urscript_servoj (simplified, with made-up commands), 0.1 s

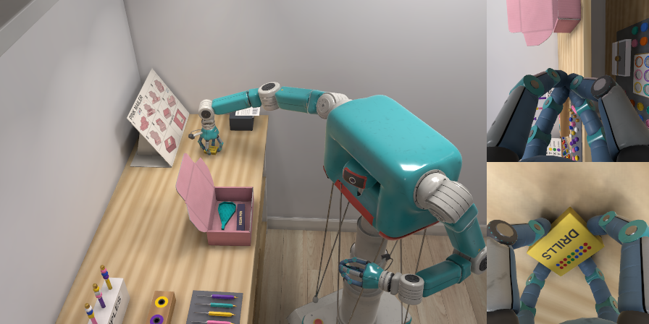R joints 27 72 -34 47 84 -75 103, 377 -714 864, 0 0 -100, -63 -78 0, 39, tips 0 -30 123, 32 0 123, 0 23 123, -33 0 123. L joints -32 8 5 136 84 -69 -20, 263 175 963, 52 -83 -19, -71 -29 -64, 0, tips 0 5 123, 9 0 124, 0 -6 123, -9 0 123. Torso joints 514. Base. Camera 881 925 2196, -29 -71 -64, -91 41 -5
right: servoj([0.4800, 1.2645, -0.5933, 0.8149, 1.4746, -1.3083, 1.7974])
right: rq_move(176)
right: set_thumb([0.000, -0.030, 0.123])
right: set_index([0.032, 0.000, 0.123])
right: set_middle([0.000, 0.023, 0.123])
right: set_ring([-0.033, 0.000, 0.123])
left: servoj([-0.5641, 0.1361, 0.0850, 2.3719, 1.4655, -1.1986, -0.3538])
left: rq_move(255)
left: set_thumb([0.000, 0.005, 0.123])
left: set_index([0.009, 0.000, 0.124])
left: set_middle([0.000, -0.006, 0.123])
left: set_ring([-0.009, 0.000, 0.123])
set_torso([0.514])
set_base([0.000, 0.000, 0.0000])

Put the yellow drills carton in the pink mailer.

right: servoj([0.4777, 1.2773, -0.5888, 0.8320, 1.4779, -1.3177, 1.8058])
right: rq_move(206)
right: set_thumb([0.000, -0.020, 0.121])
right: set_index([0.018, 0.000, 0.119])
right: set_middle([0.000, 0.010, 0.118])
right: set_ring([-0.019, 0.000, 0.119])
left: set_thumb([0.000, 0.001, 0.121])
left: set_index([0.002, 0.000, 0.121])
left: set_middle([0.000, 0.000, 0.120])
left: set_ring([-0.004, 0.000, 0.120])
set_base([0.000, 0.000, 0.0002])
